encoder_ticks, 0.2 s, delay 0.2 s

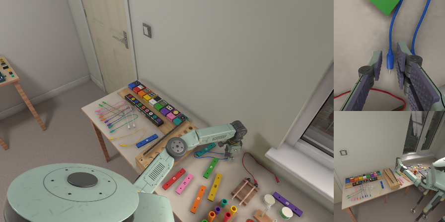R joints 26 98 108 44 72 83 -165, 704 -503 33, 0 0 -100, 99 14 0, 22. Torso joints 573. Base. Camera -33 -193 1108, 71 5 -70, 7 -100 -1
2340,3159,3275,2547,2863,2998,166,22,573,0,0,2048

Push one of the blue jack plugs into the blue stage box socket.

2336,3153,3276,2551,2865,2989,162,22,573,0,0,2048
